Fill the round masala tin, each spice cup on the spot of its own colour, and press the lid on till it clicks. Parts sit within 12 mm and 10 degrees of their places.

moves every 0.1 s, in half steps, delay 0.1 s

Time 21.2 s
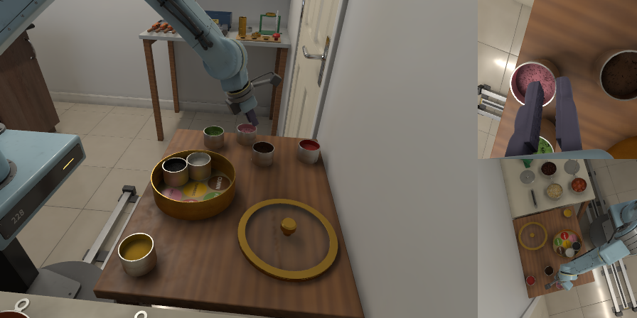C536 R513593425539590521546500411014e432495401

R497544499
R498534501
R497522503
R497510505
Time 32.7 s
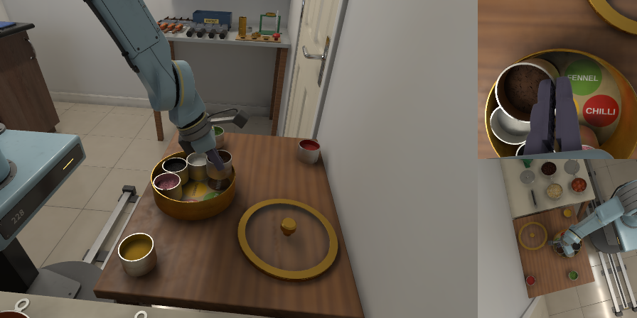C536 R493595376544590504514498401003e426480370

R499534503
R501524502
R501514502500500500510
R500504500500500500508
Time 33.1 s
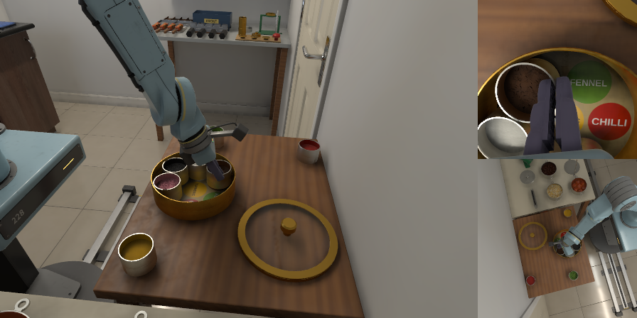C536 R493602376544590504514498401003e431485362

hold
hold
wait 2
R499478498
R497456492500502500500
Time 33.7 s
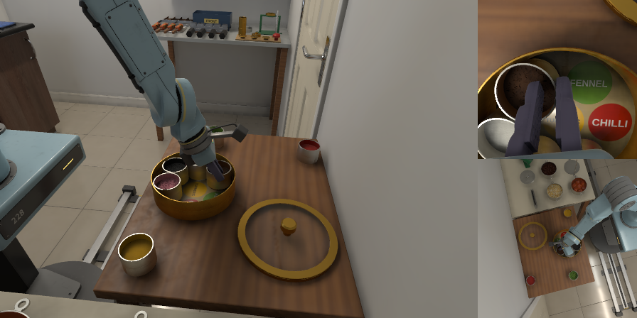C536 R493602376544590504514498401014e432486361

R482448470501506502500
R467458446501510502500
R457476430501514502500
R452492421501516504500
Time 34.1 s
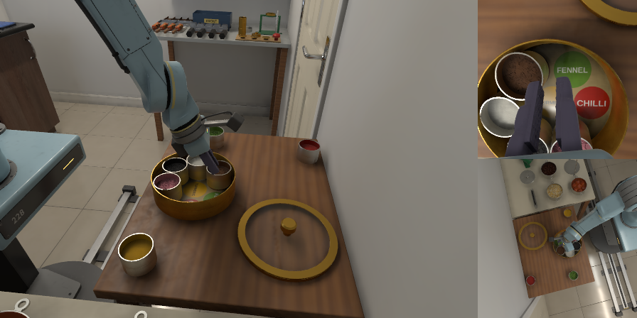C536 R489592370544590503510498401014e423478366

R450502420501516504500
R450504420501514504500
R450506420501514504500
R450506422501516502500
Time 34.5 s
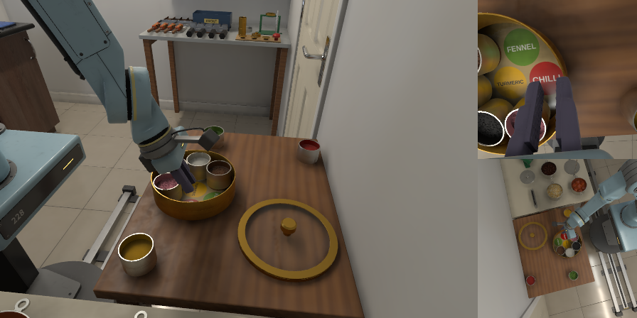C536 R480591355542591499500499400014e417475352

R448504420501516502500
R450504420501514504500
R451506424501514504500
R451506424501516504500
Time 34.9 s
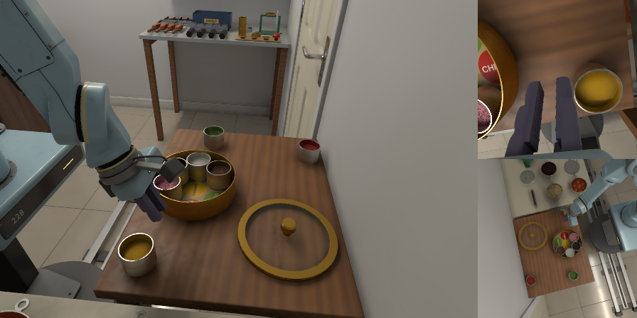C536 R469592337540592495488500401014e409474338

R459504436501514504500
R472502455501510502500
R483502476
R493502492500502500500
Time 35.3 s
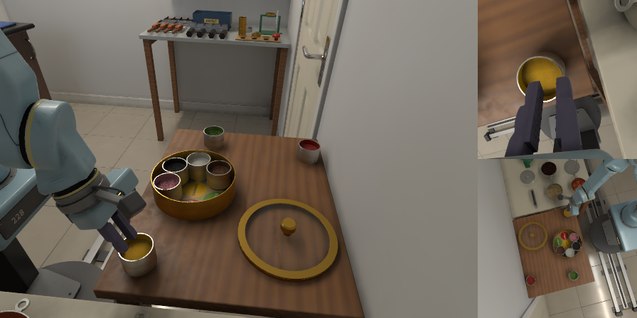C536 R460593322537593492478500402014e404474330

hold
hold
R502520499
R504538501e522528459
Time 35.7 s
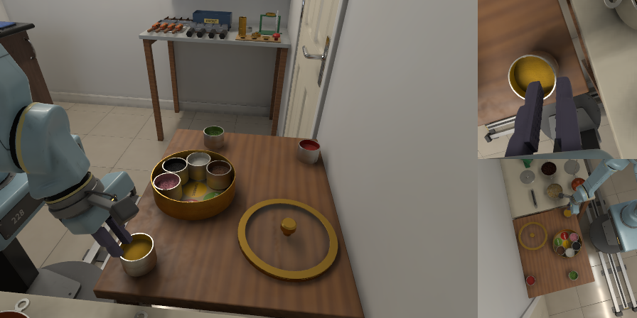C536 R459593320537593491477500403014e403474329

R506542498e525532460
R505532503e518528466
R503520501e509518478
R501510504e506508492
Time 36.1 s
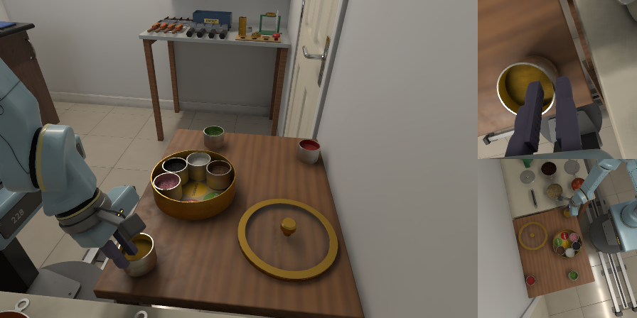C536 R459602320537593491477500403014e407480321

Re503504497
hold
hold
R501500502500500500486
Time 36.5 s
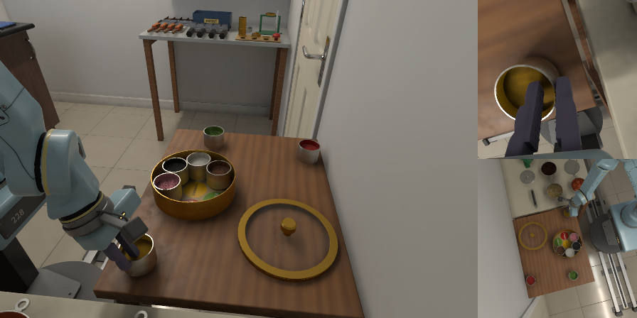C536 R460603320537593491477500403014e408481319

hold
hold
hold
hold
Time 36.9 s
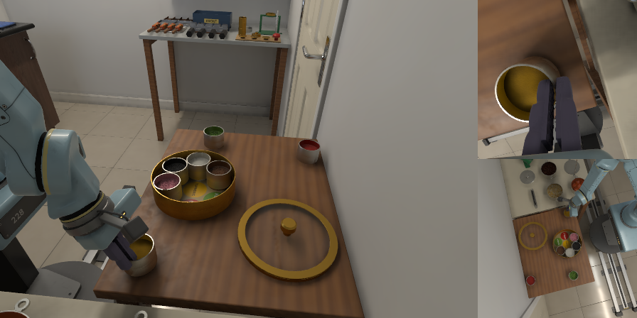C536 R460603321537593491477500403004e408481319

hold
hold
hold
R500474500
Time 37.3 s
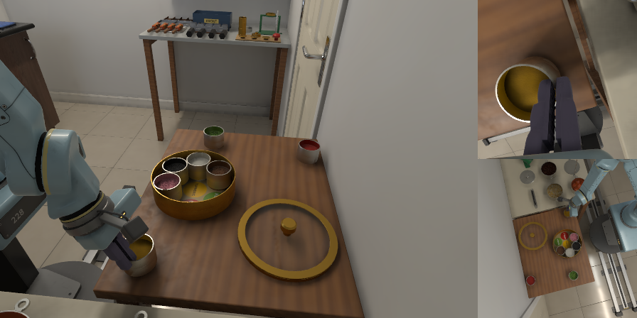C536 R460603321537593491477500403003e408481319

R500448500
R503428508500494500500
R510420516500488500500
R522432541500484500500
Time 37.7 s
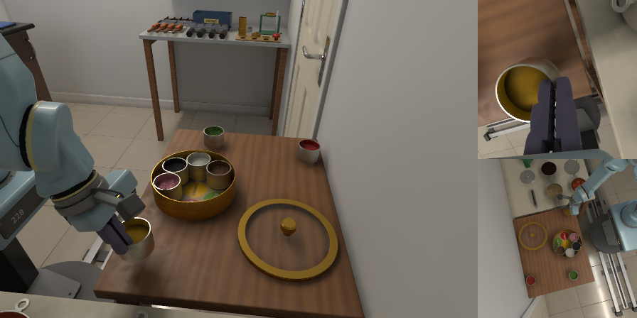C536 R460591322537593493480500402003e404474330

R534458569500484500500
R543482585498484501500
R543494591498482501500
R545502595500482500500
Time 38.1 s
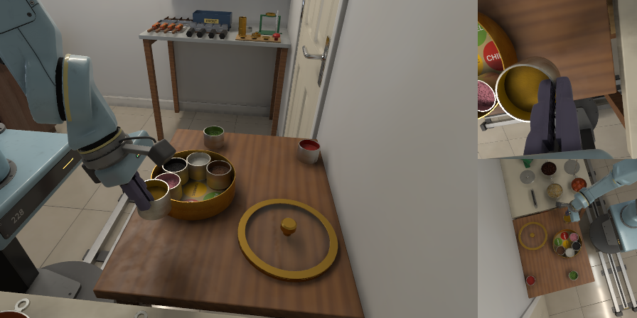C536 R466583334538593496490500400003e405468351

R545506590502482499500
R544510587500482500500
R541514583500482500500
R531516568500484500500
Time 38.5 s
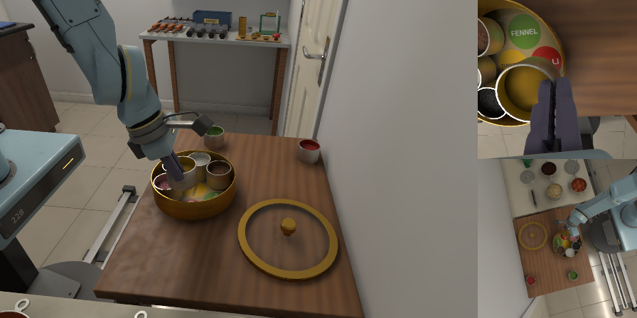C536 R477585357537593502506500400003e411470362

R522514547502488499500
R513508527502492499500
R505502509
hold
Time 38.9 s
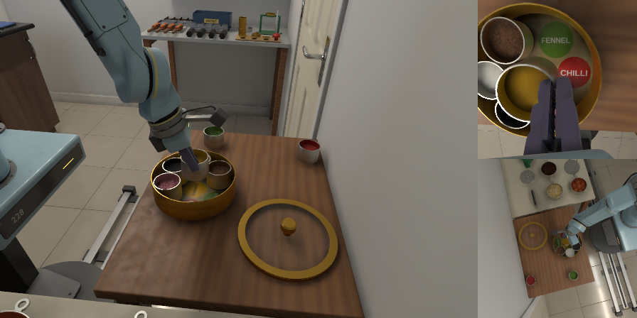C536 R481587366537593505514500401003e416473367

hold
R500518500
R499536504
R495546510
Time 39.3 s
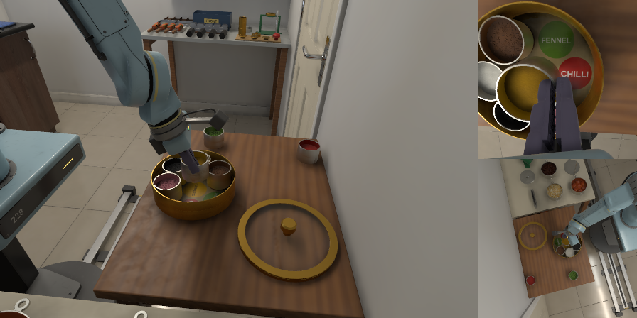C536 R481590366537593505514500401003e417474365

R491544518499500498500
R491542516
R494536508
R497524503e518516490
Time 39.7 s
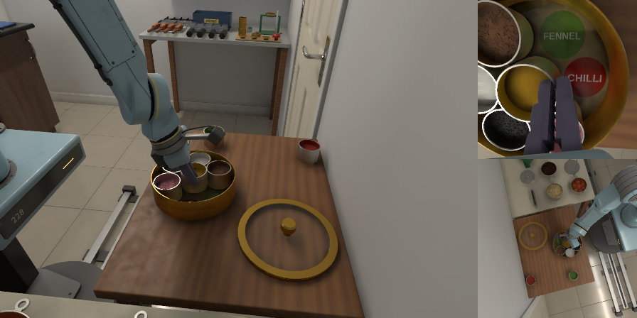C536 R480600369538592505514500401003e424479358

R499512503500500500510e509508501
R499504503500500500508
hold
hold
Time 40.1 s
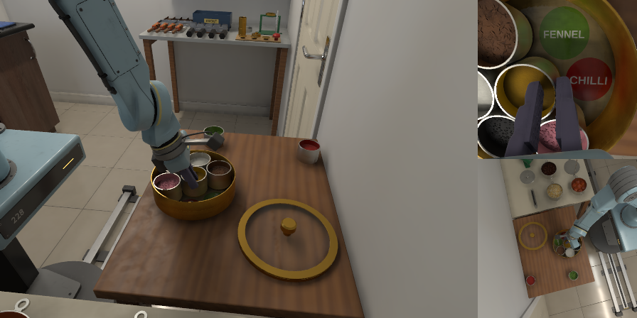C536 R479602369538592505513500401014e427481356

hold
hold
R501478497
R506456498
R532448513499502498500
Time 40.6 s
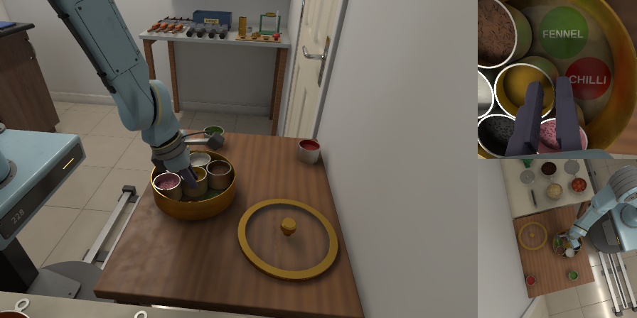C536 R479600369538592505513500401014e425480357

R563456530500504494500
R582474542499506492500
R585492541501506489500
R588500542501506489500
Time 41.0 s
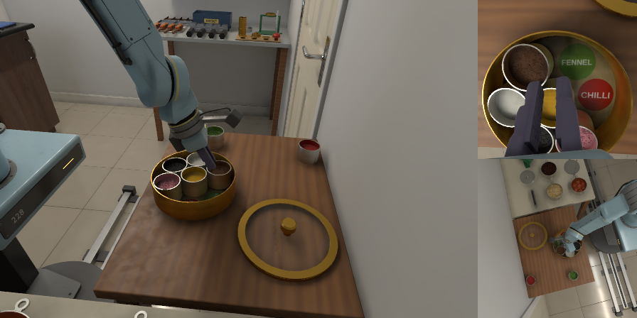C536 R491591374541591504511500401014e423478373

R590502542499506490500
R589504546499506490500
R587504545501506489500
R588504542501506489500
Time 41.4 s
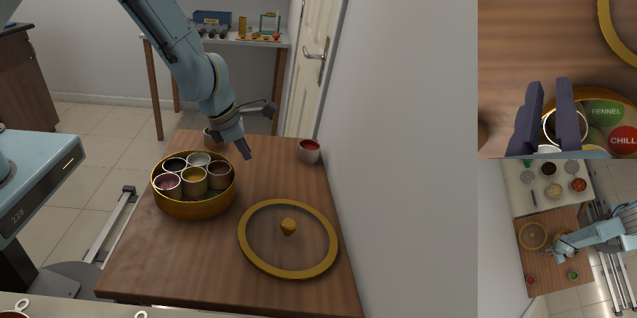C536 R510592384548588502506499400014e431488387

R588504542501506489500
R589504544501506489500
R590504542501506489500e532572551
R588504542501506489500e532578544
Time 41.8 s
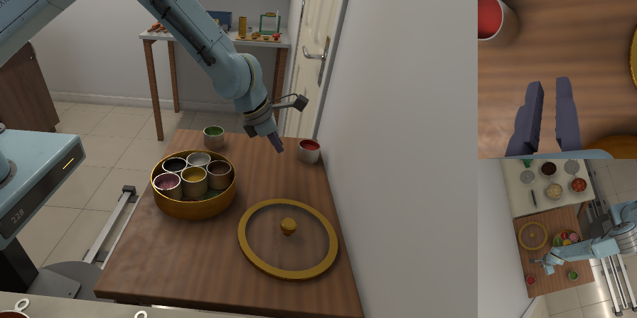C536 R530592394555584500501500400014e437501400

R585504539501506491500e531580536
R570504533499506492500e526572527
R549504521499504492500e516556522
R527502512e508534512
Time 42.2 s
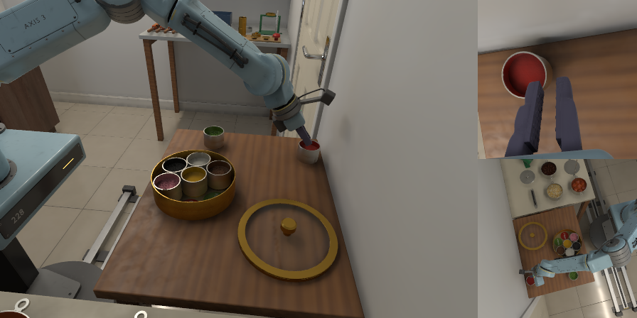C536 R547593403560580498497500400014e443517409

Re503510503
hold
hold
hold
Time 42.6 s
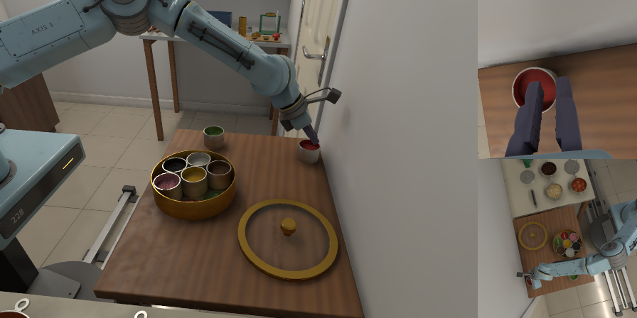C536 R551593404561579497496500400014e445522411

hold
R500520500
R500540500
R500544500
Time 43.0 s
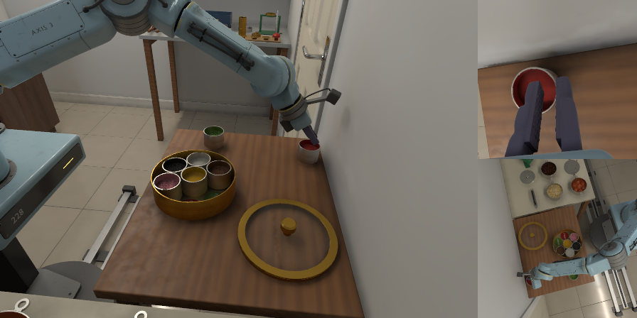C536 R551593404562579497496500400014e445522411

R498534501
R499522504
R499510504
R499502504
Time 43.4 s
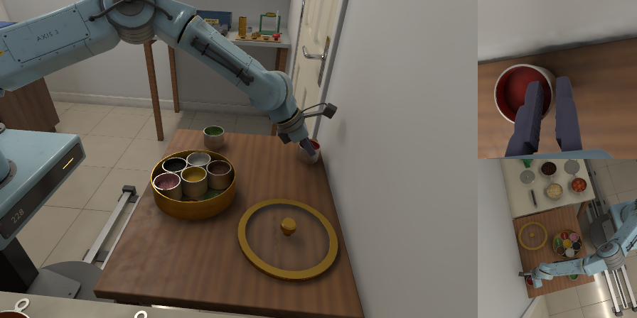C536 R550602404561579497496500400014e446526411

hold
hold
R500502500500502500486
hold
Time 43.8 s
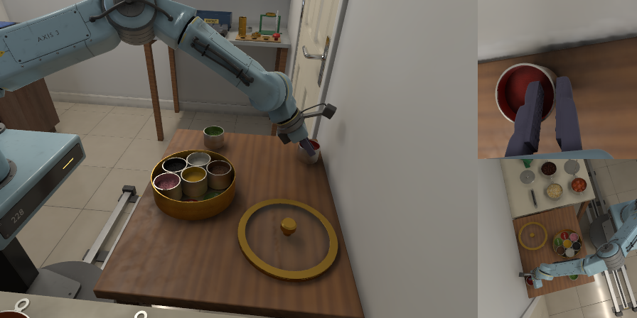C536 R550602405561579497496500400014e446527411

R500500500500500500500
hold
hold
hold
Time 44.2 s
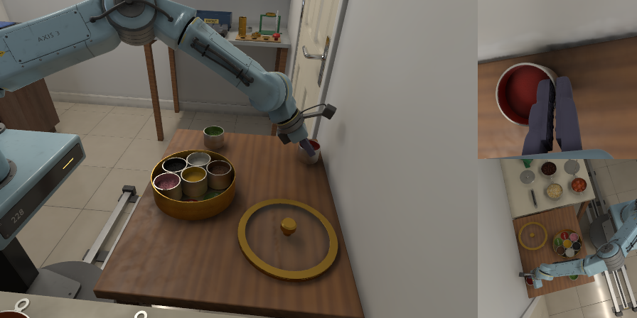C536 R550603405561579497495500400004e446527411

hold
hold
R500474500
R500448500
R498434501
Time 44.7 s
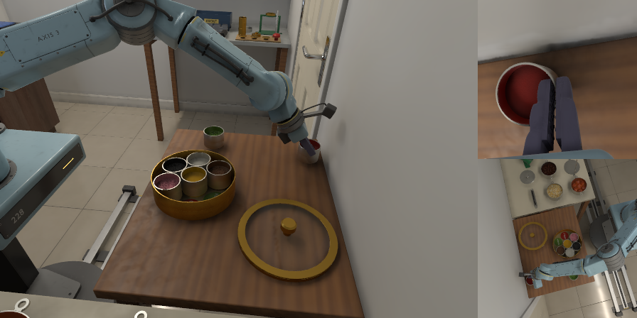C536 R551601405561579497495500400003e446526411

R495434497
R481440487500494500500
R466450475500486500500
R455468467501476502500
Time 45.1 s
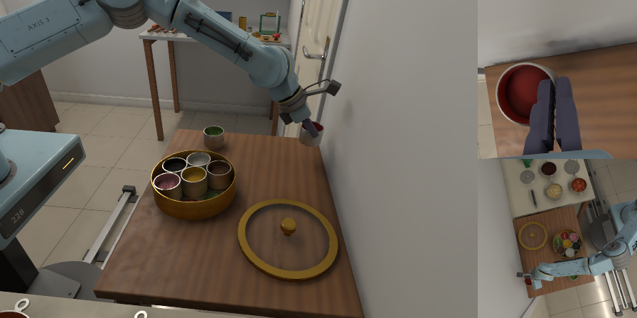C536 R549588405561579497496500400003e442517411

R449486462501468502500
R445494462500464500500
R443498462500462500500
R442502465503462501500e492452363
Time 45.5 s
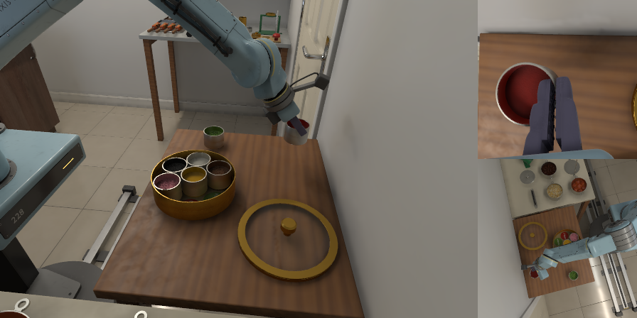C536 R538582396560579511519499402003e439498392

R444504464503462501500e489466367
R443500462501462502500e484476377
R441500463501462502500e482484390
R441502463501462502500
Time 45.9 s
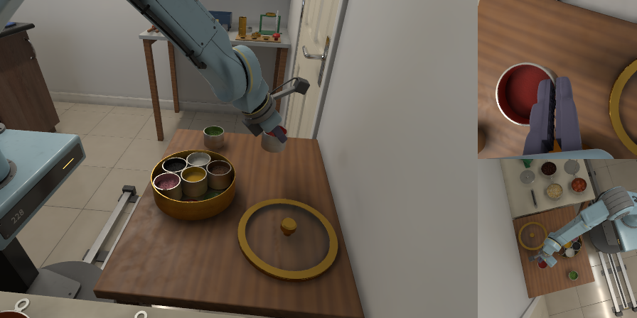C536 R525582388555579528546499411003e436490364

R441502463503462501500
R440504461503462501500
R442504460501464502500
R440504461500464500500
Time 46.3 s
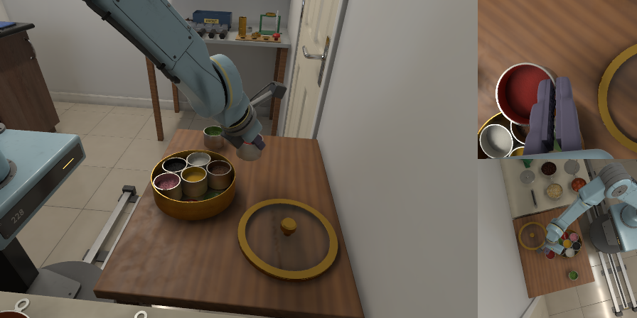C536 R512582380544579543570500428003e431487345

R440504461503462501500
R440504459501462502500
R442506460501462502500
R440510461501462502500
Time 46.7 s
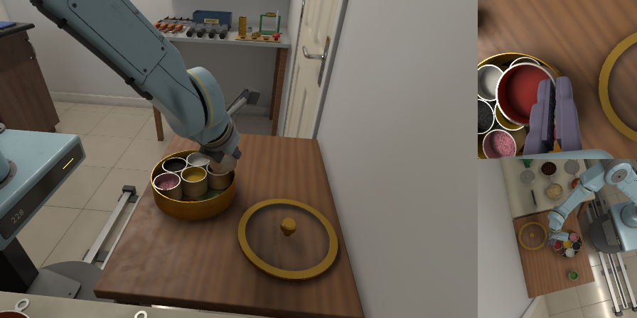C536 R499583372531579553587499450003e425486333

R442516460501464502500
R451518466501468502500
R461516473501474502500
R478510484501486502500
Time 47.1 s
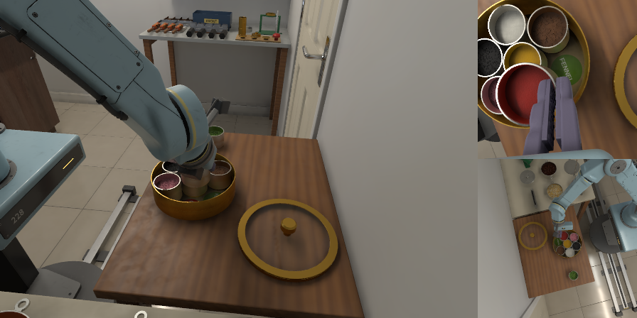C536 R488585364517579559596499473003e422488325

R492504494
hold
R502500499500500500500
R502502499
R502508499499500498500
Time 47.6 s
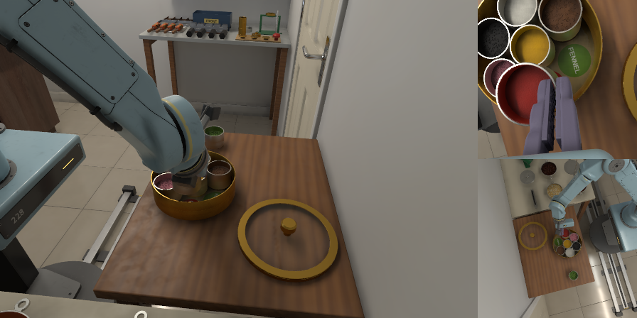C536 R484587362511579561598500482003e422488324

R503516497499500496500
R503522495
R501526496
R497534497
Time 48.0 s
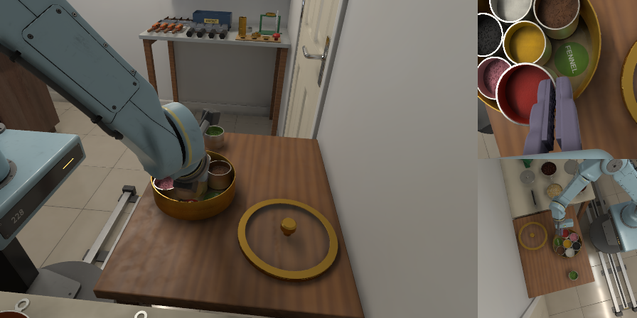C536 R485589361513579560598498482003e423490322

R493542498
R494542500
R496534501
R498522501e508520485
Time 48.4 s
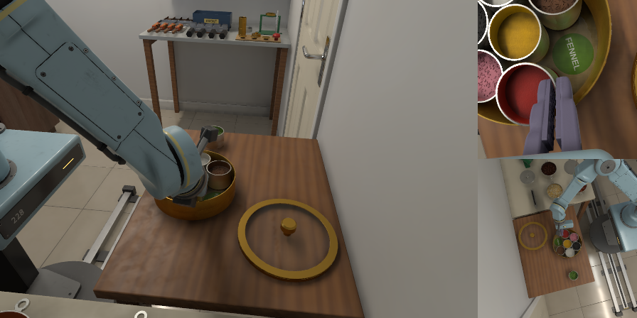C536 R484598361513579560598498482003e426495319

R500512500500500500510e503512489
R499506498500500500508
hold
hold
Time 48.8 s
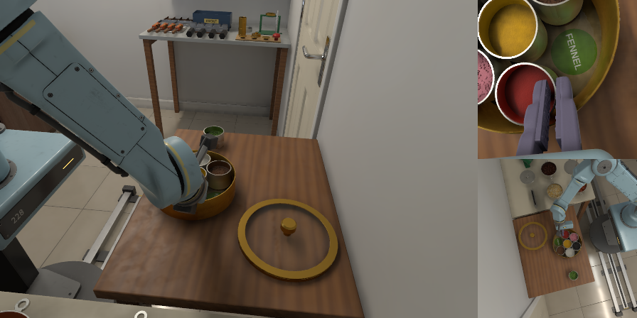C536 R484602361513579560598498482013e427498317

hold
hold
R502476499
R505454503500502500500
R505448521498512501500
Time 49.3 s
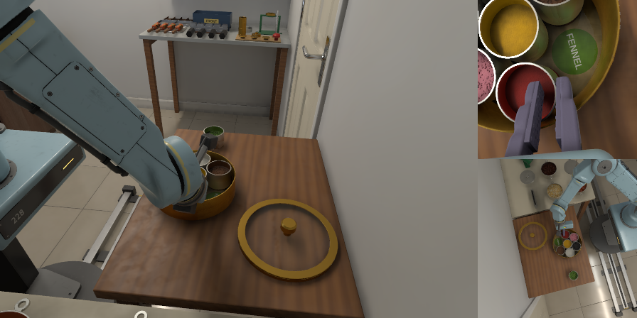C536 R484600360512579560598498482014e426497318

R506458544495524504500
R506472561494530506500
R506488570494534506500
R507498571496536506500
